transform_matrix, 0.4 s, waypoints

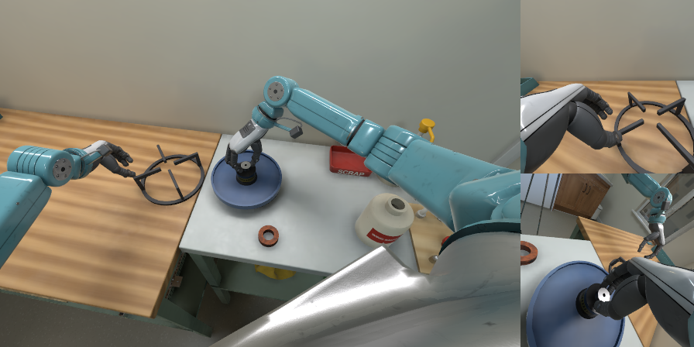R 507 -201 96, 0 -1 -100, 12 99 -1, 22, tips 16 29 124, 24 65 124, 6 65 124. L 635 88 112, 2 -42 -91, -100 -4 0, 37, tips 15 -21 124, 21 -72 125, 4 -73 125. Base. Head -28 52. Camera 108 -34 607, 54 -29 -79, -47 -88 0
right matrix: -0.993 0.117 0.000 0.507 0.117 0.993 -0.009 -0.201 -0.001 -0.009 -1.000 0.096; gripper: 0.022; thumb: 0.016 0.029 0.124; index: 0.024 0.065 0.124; middle: 0.006 0.065 0.124
left matrix: 0.040 -0.999 0.018 0.635 -0.905 -0.044 -0.424 0.088 0.424 0.000 -0.906 0.112; gripper: 0.037; thumb: 0.015 -0.021 0.124; index: 0.021 -0.072 0.125; middle: 0.004 -0.073 0.125
base: 0.000 0.000 0.000
head: -0.487 0.908

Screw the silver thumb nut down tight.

right matrix: -0.557 0.830 -0.004 0.506 0.830 0.557 -0.007 -0.201 -0.003 -0.007 -1.000 0.096; gripper: 0.006; thumb: 0.016 0.040 0.121; index: 0.023 0.060 0.123; middle: 0.006 0.061 0.123
left matrix: 0.039 -0.999 0.019 0.634 -0.905 -0.044 -0.423 0.087 0.424 -0.001 -0.906 0.113; gripper: 0.036; thumb: 0.015 -0.020 0.124
